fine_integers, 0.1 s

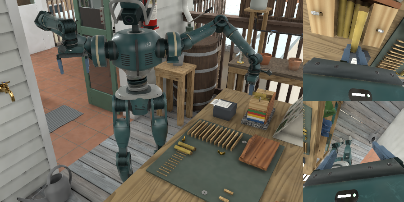R 351 -300 444, 0 0 -100, 0 -100 0, 110. L 149 679 169, 2 2 -100, 81 -58 0, 19. Base. Camera 1578 -11 920, -88 5 -47, 7 100 -3
35052,-29973,44418,-31406,-5,-6,11000,14935,67900,16898,-27843,-14286,-394,1866,0,0,0

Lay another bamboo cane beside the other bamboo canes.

35055,-29966,44421,-31408,-5,-4,11000,14939,67842,15477,-27850,-14290,-458,0,5,1,0
